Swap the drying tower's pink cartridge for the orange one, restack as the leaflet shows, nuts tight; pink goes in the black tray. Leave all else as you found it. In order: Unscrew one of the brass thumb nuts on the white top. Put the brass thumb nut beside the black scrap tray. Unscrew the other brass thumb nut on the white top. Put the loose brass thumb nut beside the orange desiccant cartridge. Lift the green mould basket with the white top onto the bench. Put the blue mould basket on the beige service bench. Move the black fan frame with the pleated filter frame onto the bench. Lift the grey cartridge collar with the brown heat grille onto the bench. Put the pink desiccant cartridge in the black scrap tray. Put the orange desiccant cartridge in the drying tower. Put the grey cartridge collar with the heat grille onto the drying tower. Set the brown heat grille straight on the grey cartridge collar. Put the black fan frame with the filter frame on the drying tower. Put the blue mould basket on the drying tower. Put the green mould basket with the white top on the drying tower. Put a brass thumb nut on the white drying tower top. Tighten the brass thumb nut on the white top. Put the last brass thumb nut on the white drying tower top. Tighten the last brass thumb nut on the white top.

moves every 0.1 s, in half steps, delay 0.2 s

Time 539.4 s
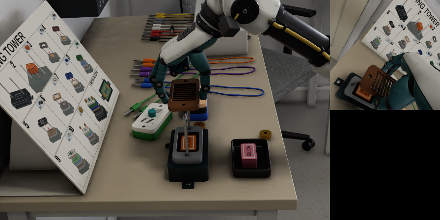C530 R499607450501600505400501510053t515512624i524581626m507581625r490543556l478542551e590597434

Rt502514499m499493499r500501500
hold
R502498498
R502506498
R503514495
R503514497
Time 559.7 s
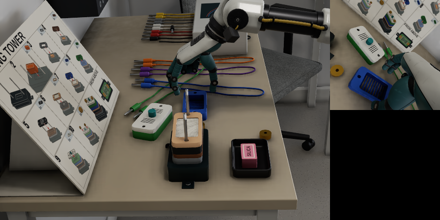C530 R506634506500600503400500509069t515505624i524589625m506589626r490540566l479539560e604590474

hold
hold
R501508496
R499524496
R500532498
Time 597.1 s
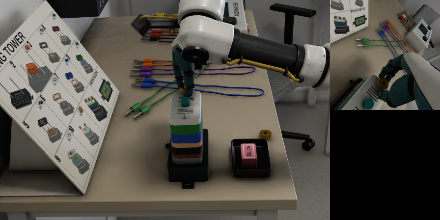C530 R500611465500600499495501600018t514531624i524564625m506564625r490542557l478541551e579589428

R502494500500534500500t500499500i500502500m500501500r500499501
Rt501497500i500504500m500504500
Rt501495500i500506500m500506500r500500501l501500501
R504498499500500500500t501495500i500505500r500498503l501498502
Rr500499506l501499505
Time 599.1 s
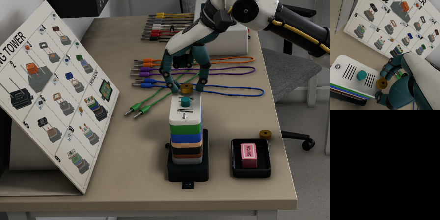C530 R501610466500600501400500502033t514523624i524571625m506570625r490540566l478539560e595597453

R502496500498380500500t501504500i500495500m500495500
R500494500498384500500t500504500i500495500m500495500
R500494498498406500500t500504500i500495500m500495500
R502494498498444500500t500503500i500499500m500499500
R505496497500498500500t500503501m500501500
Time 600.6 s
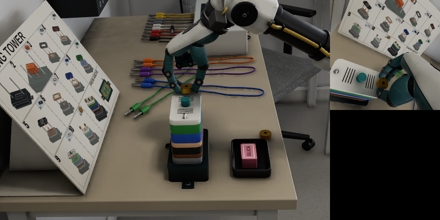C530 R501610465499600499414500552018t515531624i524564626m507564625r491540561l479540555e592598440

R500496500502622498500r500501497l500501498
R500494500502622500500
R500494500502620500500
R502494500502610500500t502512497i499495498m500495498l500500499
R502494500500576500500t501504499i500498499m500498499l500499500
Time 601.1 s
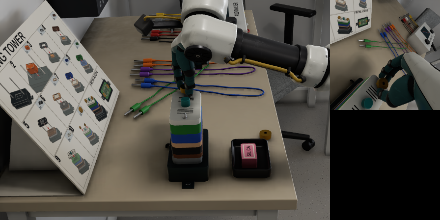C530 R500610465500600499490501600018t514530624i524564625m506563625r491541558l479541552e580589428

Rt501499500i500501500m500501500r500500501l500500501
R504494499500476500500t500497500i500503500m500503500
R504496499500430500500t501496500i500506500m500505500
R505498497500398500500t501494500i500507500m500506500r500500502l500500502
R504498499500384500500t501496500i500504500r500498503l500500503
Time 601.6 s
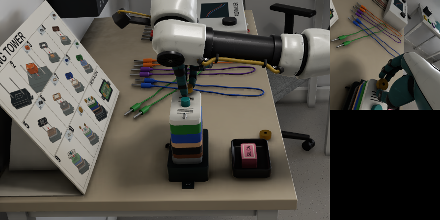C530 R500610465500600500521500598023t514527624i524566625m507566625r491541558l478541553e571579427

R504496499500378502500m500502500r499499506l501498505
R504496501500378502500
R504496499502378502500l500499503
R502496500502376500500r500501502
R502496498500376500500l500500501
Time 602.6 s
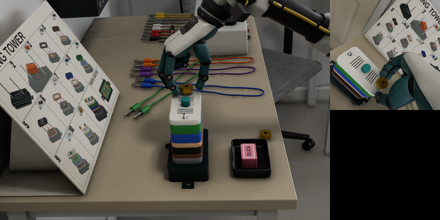C530 R501610466500600501403500477033t515523624i524571625m507571625r490540566l479539559e595595456

R502494500498400500500t500504500i500495500m500495500
R502494498498434500500t500503500i499500500m500494500
R503496497498484500500t500503499i499497499m500497499
R505496497500544498500t501510497i499494498m500496497r500500497l500500498
R506496499500590498500t501513496i499493498m499495497l501500497
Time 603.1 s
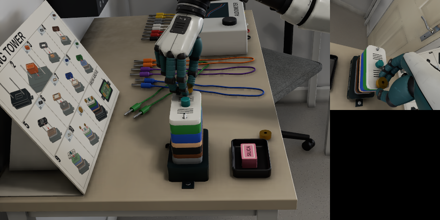C530 R500610466499600500446499416021t515530624i523567625m507564626r490540566l479539559e584581464

R505496497500614500500t501509497i499495499m499495498r500500497
R503496495500620502500t502509498i499494499m500494498r500500497l501501497
R501496496500622502500t502510497i499492498m500493497r500500497
R499496496500620500500t503513496i499491498m500492497r500500497l500500498
R500496498500622500500r500501497l500500498
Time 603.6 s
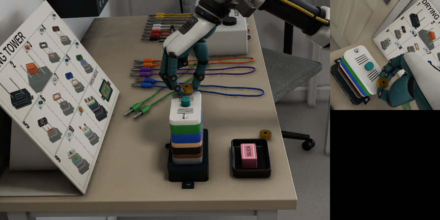C530 R501610465500600499402500478019t514532623i523566625m506565625r490540561l479540555e595593460

R500496498502624498500t502515496l500501498
R500496498502624498500m500494498r500501498l500501498
R500496498502624498500
R500496498502624498500t502516495r500501498l500501498
R500496498502624498500
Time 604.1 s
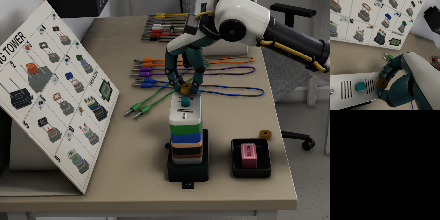C530 R501611465500600498431501573018t515531624i524565625m506563624r490541558l479541552e590597437

R500494498502620498500
R500494500502614498500t503514496i499495499m500495499r499501500
R500494500503584497500t502506498i500498499m500498499r500501500
R502494500502546500500t501499500i500501500m500501500r500499500
R502494500502488500500t501497500i500503500m500503500r500499500
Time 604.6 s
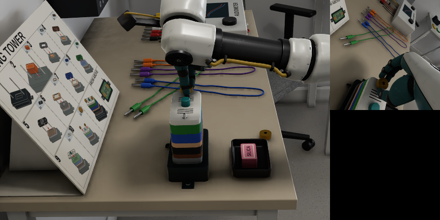C530 R500611465499600499528501596018t513530624i524564625m506564625r490542556l478542551e571578427

R504494499500438500500t501496500i500505500m500504500
R505496497500404500500t502494500i500505500m500506500r500499502l500499501
R505496497500388500500m500504500r500499506l500498505
R504496499502378500500t501497500r500500505l500499504
R504496499502378502500r500500503l501499506
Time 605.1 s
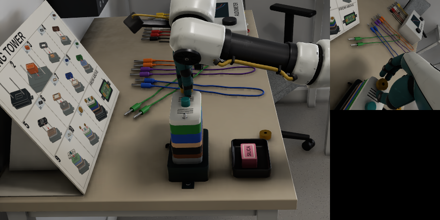C530 R500610465500600499489501599030t514524624i524569625m506570625r490541557l478541551e577586427

R504496499500376502500r500500502
R502496500500378500500i500501500r500500502l501499504
R502496500500378500500r500500502l500500502
R502496500500378500500r500500502l500500501
R502496500498380500500r500500502
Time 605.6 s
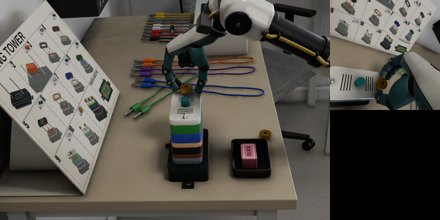C530 R501610465500600500409500541033t515522624i524571625m506571625r490541563l479539559e592598440

R502494500498380500500r500500502
R502496500498380500500t500509500i500492500m500496500
R502494500498382500500i500491500
R500494498498392500500t500504500i500496500m500496500
R502494498498428500500t500503500i500501500m500496500
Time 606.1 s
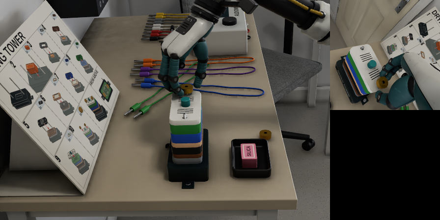C530 R501611466500600501417500444026t515527624i524568625m506569625r490540566l479539559e593591462

R503494497498462500500m500496500
Rt501500500i500498500m500501500
Rt501505498i499495499m500498499r500500499l500500499
Rt501511497i499492498m500495498r500500497l500500497
Rl501500497
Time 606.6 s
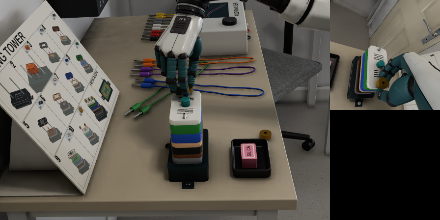C530 R501610466499600500449499414021t515530624i524566626m506566625r490540566l479539559e584581464

Rt501512497i499492498m500493498r500500497
R504496499500526500500t501510497i499493498m500494498r500500497l501501498
R504496499500566498500t500508497m500495498l500500498
R503496497500600498500r500500497l500500498
R503496497500616500500t501509498l500500498
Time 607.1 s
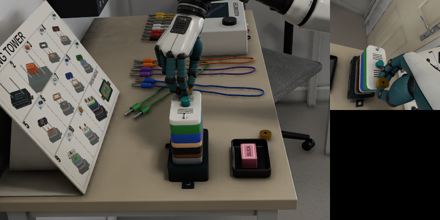C530 R501610466500600500434500425019t515531624i524565625m507565625r490540561l479540555e588584465

R503496497500620502500t502511497i498493498m499494497r500500497l500501498
R502496498500620500500t502513496i498492498m499493497l500501498
R502496498500618500500r499501498
R500496498502620498500t502514496i499491498m500493498l500501499
R500496498502622498500l500501499
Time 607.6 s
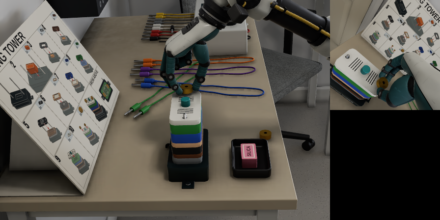C530 R501611465499600499401500515018t515531624i524565625m506564624r490541558l479541552e595598450

R500494498502626498500r500501499
R502496500502624500500
R500496500502624498500t503516495r500502499
R500496500502622498500
R500494500502618498500t503514496i498494498m500495498
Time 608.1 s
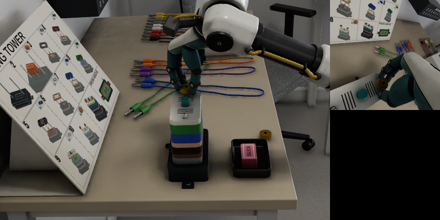C530 R501611465499600499462501593018t514531624i524563625m506564625r490542556l478542551e584593430

R502494500502604500500t503511497i499495499m500496499
R502494502502574500500t501504499i500498499m500499499
Rt500499500i500501500m500501500
R504496501500476500500t500497500i500503500m500503500
R504496499498428500500t501496500i500506500m500505500
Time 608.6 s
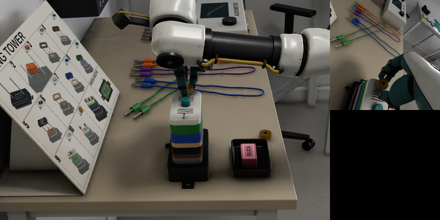C530 R500610465500600500533500594020t513529624i525564625m506565625r490543556l478542551e570577427

R506498499500398500500t502495500i500506500m500506500r500499502l500500503
R504496499500386500500t501496500m500503500r500498506l500499503
R504498499500378500500r500499504l501498506
R504496499500376502500
R504496499500378502500r500498504l500500503
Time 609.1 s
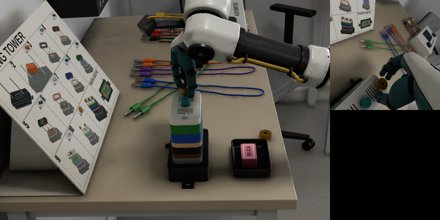C530 R501610465500600499455501589032t515523624i524571625m506570625r490541561l478540555e585593430

R502496500500378502500i499500500l500500502
R502496498500376502500
R502496498500378500500r500500502
R502496498500382500500l500500501
R502496500500378500500r500501501
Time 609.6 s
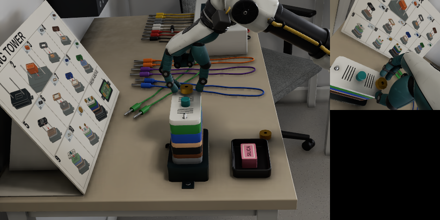C530 R501610466500600500402500517033t515523624i523571625m506570625r490539564l478540559e594598447

R502498500498380500500t500504500i500496500m500496500
R502496500498384498500
R502494500498400498500t500504500i500496500m500496500
R502492498498434500500t500504500i500495500m500496500
R503494497498484500500i501500500m500501500
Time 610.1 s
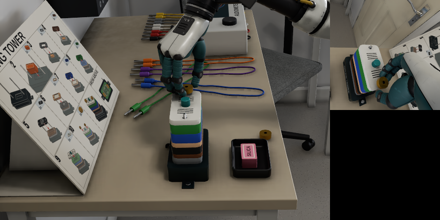C530 R501611466500600501438501422025t515526624i523568625m506567625r490540566l478540559e586584464

R506496499500544500500t500503500i500501500
R506498501500590500500t501500500i500498500m500499500
R505498497500614500500t501506498i499494499m500495499r500500499l501500499
R503496495498620500500t501512497i499490498m500492498r500500497l501500497
R499496496500620500500t501514496i498490497m500491497
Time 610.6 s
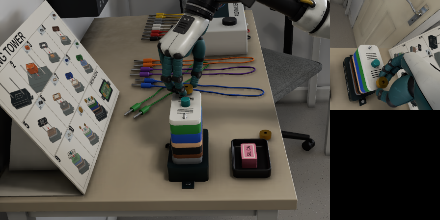C530 R501610466500600500419500442022t515529624i524567626m506567625r490540566l478540559e590587464

R500498498500620500500r500500497l501500497
R502496498500620500500t501514495i498491497m500492497r500500497
R502496498502624500500l500500498
R500496498502624498500r500500497l500500498
R500496498502624498500l500500498
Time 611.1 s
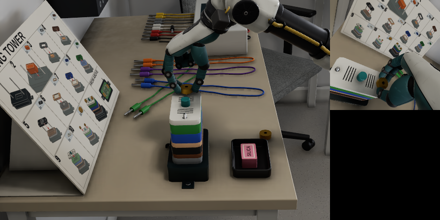C530 R501611465499600498412500548018t515531623i524564625m506564625r490540561l479540555e593598441

R500496500502624500500t502515496i499492498r500501497l500501498
R500496500502622500500
R500496500502618500500
R500496500502612498500t502515495i499494498m500494498r500501499l500500499
R502494502502582498500t501506498i499497499m500497499
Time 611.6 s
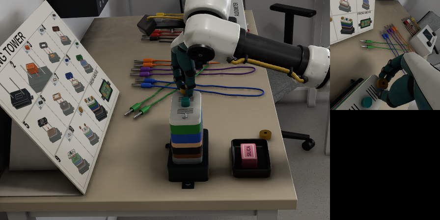C530 R500611465499600499487501599018t515531624i524564625m506564625r490541558l479541553e581590428

R502494502500546500500t500499500i500501500m500501500r500500501l500500501
R504496501500492500500t501497500i500503500m500502500r500499501l500500501
R504496499500442500500t501496500i500505500m500504500
R506498499500406500500t501495500i500505500m500505500r500500502l500500502
R505496497500388500500i500504500r500500502l500500503
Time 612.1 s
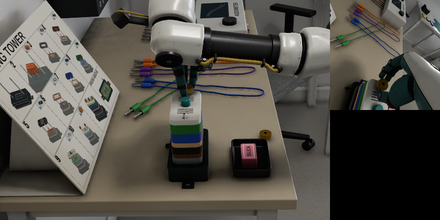C530 R500610465500600500518500598024t515527624i524567625m506566625r491541558l478541553e573581427

R504496499500380502500r499501504l500500503
R502496500500376502500m500501500r500500504
R502496500500376502500r500500504l500500502
R502496500500378500500r500500502
R504496499500380500500r500500503l501499503
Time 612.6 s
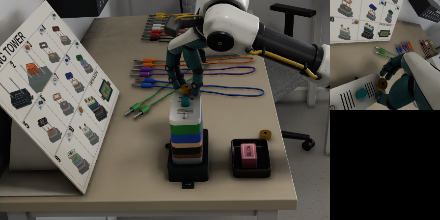C530 R501610465500600499434500575032t515523624i524570625m506570625r490541563l478541556e587595432

R502496500500380502500r500500502l501500501
R502496500500380502500l501499501
R502496500500380500500l500499501
R502496500498380498500t500507500i500496500m500495500l500499501
R502496500498382498500t500509500
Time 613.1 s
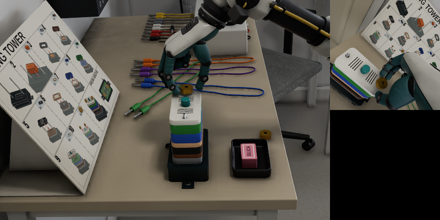C530 R501611466500600501404500473032t515523624i524571625m506571625r490541566l479539559e595594459

R500494500498392500500t500503500i500496500m500495500
R502494498498424500500t500502500i500501500m500498500
R503494497498466500500i499499500
R505496497498528500500t501508498i499496499m500497498r500500498l500500498
R506496499500578500500t501509498i499495499m500496498r500500497l501500497
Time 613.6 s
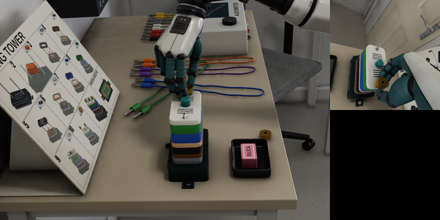C530 R500611466500600500446500416022t515529624i524568625m506565625r490541566l479539559e585582464

R505498497500610500500t501506498i500497499m500497499
R503496497500618500500t502506499i500496499m500496499r500500497l501501497
R501496496500622500500t502507498i499495499m500495498r500500497
R501496496500620500500t502509498i499494499m500494498l500500498
R501496496500622500500t502511496i499493498m499493497r500500497l500500498
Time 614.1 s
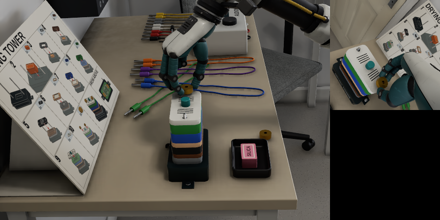C530 R501610466500600500404500472019t514532624i524567625m506565625r490541562l479540556e594592461

R501496496500624500500t502513496i499493498m499494498l500500498
R499496496502626498500r500501497l500501498
R500496498502626498500t502515496i499493498m500494498l500501498
R500496498502624498500r499501498
R500496498502622498500
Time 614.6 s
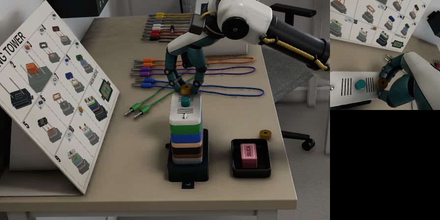C530 R501611465500600498427501568018t514531623i524565625m506564624r491541558l479540552e591598438

R498494498502620498500
R498494500502616498500t503516495r500501499l500501499
R500494500504596499500t502509497i499497499m500497499l500501500
R502494500504560499500t501501500i500501500m500499500r500500501l500500501
R502494500502528500500t501498500i500503500m500502500r500499501l500499501
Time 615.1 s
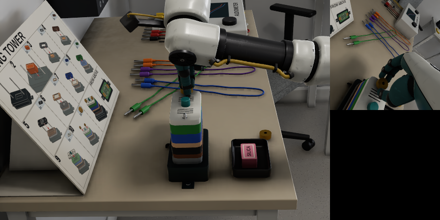C530 R500611465499600499517501598018t513531624i524564624m506563624r490542556l478542551e575584427

Rt502497500i500505500m500504500
Rt502496500m500505500
Rt501498500i500501500m500503500
hold
Rt500498500i500500501m500501500r500500502l501500502
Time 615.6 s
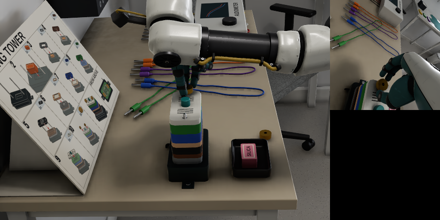C530 R500610465499600500536500593027t514526624i524569624m506568624r490541557l478541552e570576427

Rt501498501i500502501r500498503l500500503
R503496497500484500500m500502501r500499506l500499503
R503496497500446500500t501499500l501498504
R503498497500414500500i500501500
R506498499500392500500r500500502l501499503
R504496499500384500500t500499500r500500502
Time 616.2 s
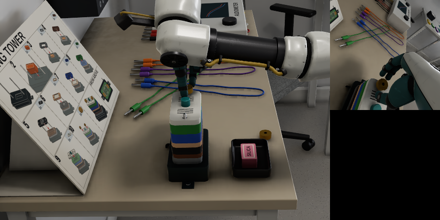C530 R500611465500600500505500600032t515524624i524570625m506570625r490540564l479539557e576584427

R504496501502378500500r500500502
R502496500500378502500l500501501
R504496499500378502500
R504496499500376502500
R502496500500380500500
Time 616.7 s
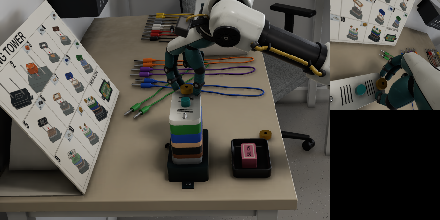C530 R501611465500600500418500557033t515523624i524571625m506571625r490540566l479539559e591598439

R502496500500380500500
R502494500500380500500
R502494500498380500500t500505500i500495500m500495500
R500494500498380500500
R500496500498384500500t500505500i500495500m500495500
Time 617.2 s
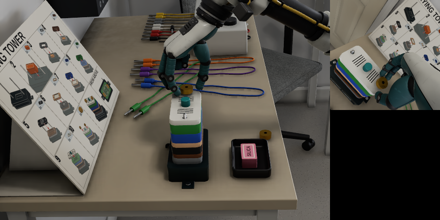C530 R501611466500600501408500460031t515524624i524570625m506569625r490540566l479539559e594592461

R502494500498414500500t500504500i500499500m500495500
R503494497498452500500t500504500m500499500
R505496497500510500500t500502499i499497499m500499499
R505496497500564498500t501508498i499494499m500496498r500501498l500500498
R506496499500602498500t502514496i499491498m500493497r500500497
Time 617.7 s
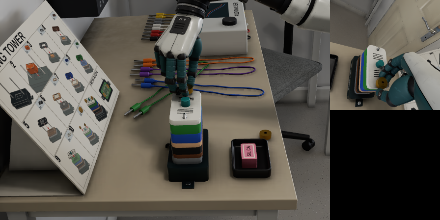C530 R500611466499600500444500417021t515529624i524567625m506565625r490540566l479539559e585582464

R503496497500618500500t502514496m500492497r500500497l501500497
R502496498500622502500t502514495i499490497m500490496r500500497
R501496496500622502500r500500497l501501498
R502496498500618500500t502514496r500500497l500500498
R502496498500620500500r500500497l500500498
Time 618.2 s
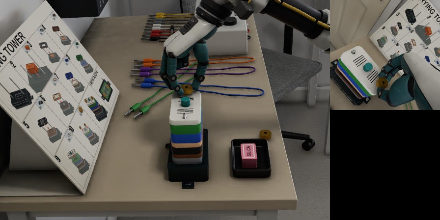C530 R501611465500600499400500497017t515532624i525565625m506564625r490540562l479540556e596596455

R502494498502624498500l500500498
R502494498502624498500i498492498m499492497r500501497l500501498
R500494498502624498500
R500496498502622500500
R500494498502622500500t502511497i499495499m500495499r500501499l500501499
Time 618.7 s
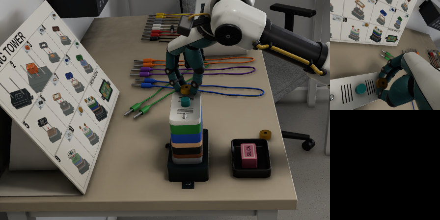C530 R501611465500600498446501584017t515531624i524564625m506563625r490541557l479541552e587595432

R500494500502618500500t502513496i499494498m500495498
R500494500502602500500t501509498i499496499m500496499
R502494500502570500500t501502499i500499499m500499499l500499500
R502494500500522500500t501499500i500502500m500501500r500499500l500499501
R504496499498466500500t501497500i500504500m500503499
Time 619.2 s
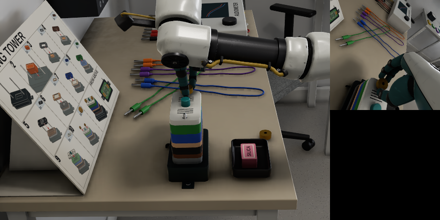C530 R500611465500600500531500595019t514530624i524564625m506564625r490542557l478541552e571578427

R504496499498422500500t501494500i500507500m500506499r500499501
R506498499500394500500t501494500i500505500m500507500r500500504l500500502
R504496499500384502500m500504501r500499504l501498503
R504498499502378502500t500499500r500500506l501499505
R504496499502376502500
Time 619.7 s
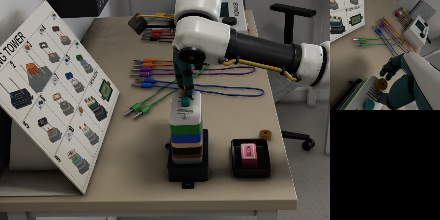C530 R501610465500600499471501596033t515523624i524570625m506571625r491540560l478540554e582591429

R504496499502376500500m501500500r499501503l500500503
R502496500500376500500r499500502
R502496500500378500500r500500502l500500502
R502496500498380500500
R502496498498380500500
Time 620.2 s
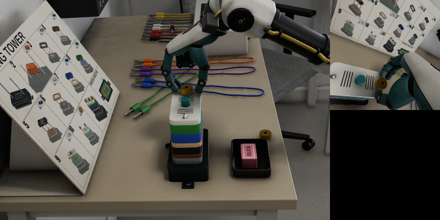C530 R501610466500600501403500523033t515523624i524570625m507571625r490540565l478539559e594598447

R502496500498380500500t500502500i500499500m500497500
R502496500498380500500t500505500i500496500m500495500
R502496500498384500500m500495500
R502494498498406500500t500504500i500496500m500495500
R502494498498442500500t500504500i499496500m500499500
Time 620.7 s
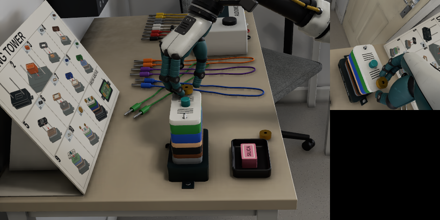C530 R501611466500600501429500430025t515527624i524568625m507567625r490541566l478539560e589586464

R503496497500476500500t500504500i499500500
R506496499500492500500t500501500i499499500m500498499
Rt501506498i500496499m500494498r500500498l500500498
Rt501511496i499492498m499492497r500500497l501500497
Rt502514495i499491497m499490496
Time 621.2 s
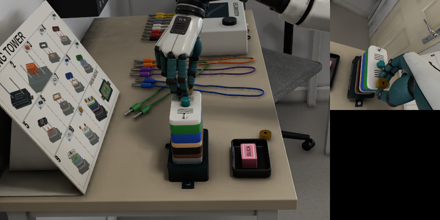C530 R501610466499600500450499413021t515530624i523567626m507566626r490541566l478539559e583581464

R504496499500508500500t502516495i499490497m499489496r500500497l501501497
R504496499500544500500t502519494i499489497m500488496r500500497
R504496499500584498500l500500498
R505496497500610498500t503520493r500500497l500500498
R505496497500618500500i498488496m500489495l500500498
